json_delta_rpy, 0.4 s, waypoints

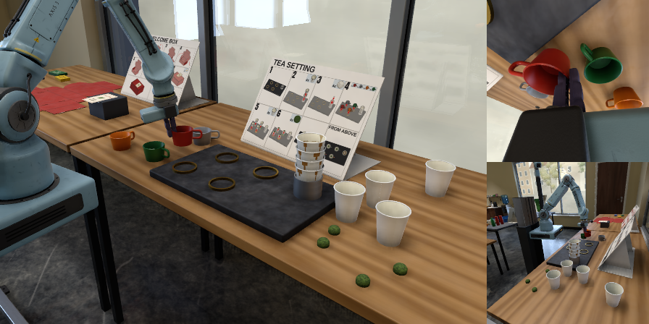R 504 -58 70, 11 -7 -99, -84 53 -13, 3. Base. Camera -364 -899 505, 76 51 -41, 56 -83 -1

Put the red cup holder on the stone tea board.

{"arm": {"position": {"x": -41.8, "y": -42.8, "z": 1.3}, "rotation": {"roll": 0.5, "pitch": 0.8, "yaw": -26.6}, "grip": 0.01}}
